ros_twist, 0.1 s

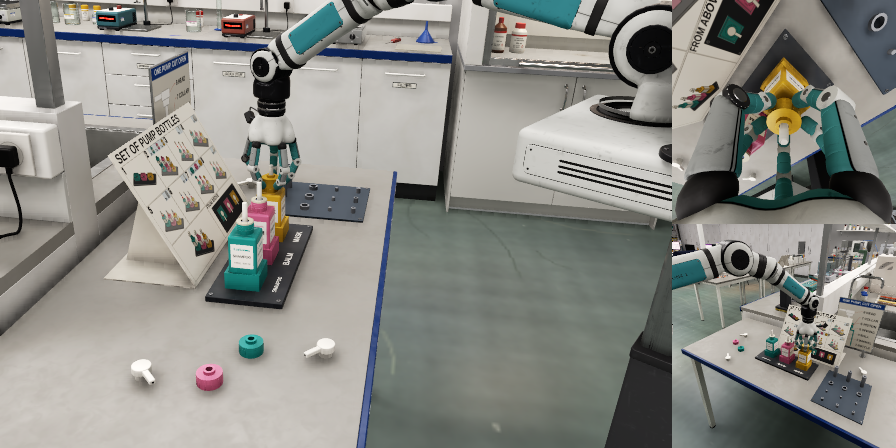R 752 116 142, 1 1 -100, -94 -35 -1, 41, tips 0 -29 146, 28 -9 146, 17 23 147, -16 22 146, -26 -8 147. Base. Camera -166 1035 633, 56 -71 -42, -77 -63 4

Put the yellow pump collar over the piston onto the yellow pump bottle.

twist: {linear: {x: 0.000, y: 0.000, z: 0.000}, angular: {x: 0.00, y: 0.00, z: 0.00}}
gripper: {position: 0.046}
thumb: {thumb_x: 0.000, thumb_y: 0.000, thumb_z: 0.000}
index: {index_x: -0.013, index_y: -0.002, index_z: 0.000}
middle: {middle_x: 0.000, middle_y: 0.000, middle_z: 0.000}
ring: {ring_x: 0.000, ring_y: 0.000, ring_z: 0.000}
little: {little_x: 0.000, little_y: 0.000, little_z: 0.000}
cmd_vel: {linear: {x: 0.000, y: 0.000}, angular: {z: 0.00}}
